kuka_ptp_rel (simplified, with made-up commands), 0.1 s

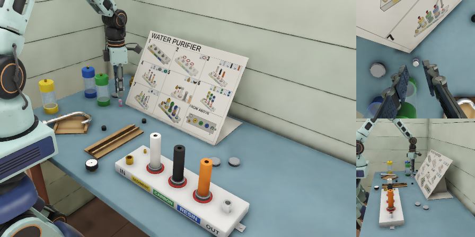R joints -23 33 -15 107 12 41 32, 498 92 916, 0 -1 -100, -50 -87 1, 30. Torso joints 377. Base. Camera -239 -770 1471, 68 52 -52, 63 -78 4

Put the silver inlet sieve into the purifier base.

PTP_REL {A1 0.02, A2 0.34, A3 0.06, A4 -0.21, A5 0.06, A6 -0.10, A7 0.01}
